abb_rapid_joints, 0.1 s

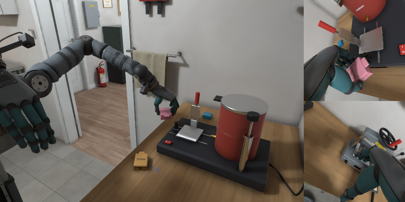R joints 146 16 -95 115 -73 82 -83, 322 30 325, 0 0 -100, 100 0 0, 96, tips 15 -12 123, 21 106 124, 4 106 125, -13 107 122, -28 104 102. L joints 17 112 -41 97 77 -38 39, 365 563 128, -8 14 -99, -87 -49 0, 45, tips 15 -15 124, 21 -76 125, 4 -74 126, -13 -73 122, -28 -70 109. Torso joints 791. Camera 722 -135 557, -47 77 -43, 86 52 -2
T_ROB_R: MoveAbsJ [146.3,16.3,-95.3,115.5,-73.1,82.4,-82.8], vmax, fine, tool0;
T_ROB_R: g_MoveTo 96.0;
T_ROB_R: Set_thumb [14.9,-12.0,123.1];
T_ROB_R: Set_index [21.1,105.6,124.2];
T_ROB_R: Set_middle [3.9,106.3,125.3];
T_ROB_R: Set_ring [-12.6,106.7,121.6];
T_ROB_R: Set_little [-28.2,104.3,102.2];
T_ROB_L: MoveAbsJ [17.0,111.9,-40.9,96.5,76.9,-38.0,39.0], vmax, fine, tool0;
T_ROB_L: g_MoveTo 45.0;
T_ROB_L: Set_thumb [14.8,-14.9,124.5];
T_ROB_L: Set_index [21.3,-75.5,125.4];
T_ROB_L: Set_middle [3.8,-74.2,125.5];
T_ROB_L: Set_ring [-12.7,-72.8,121.5];
T_ROB_L: Set_little [-27.6,-70.4,109.5];
Set_torso [790.9];

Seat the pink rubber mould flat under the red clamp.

T_ROB_L: MoveAbsJ [18.4,110.9,-40.2,95.6,83.5,-35.8,25.6], vmax, fine, tool0;
T_ROB_L: g_MoveTo 30.4;
T_ROB_L: Set_thumb [15.3,-33.5,121.4];
T_ROB_L: Set_index [20.8,-64.1,123.5];
T_ROB_L: Set_middle [3.9,-68.6,124.3];
T_ROB_L: Set_ring [-12.3,-70.5,121.3];
T_ROB_L: Set_little [-27.6,-70.3,109.4];
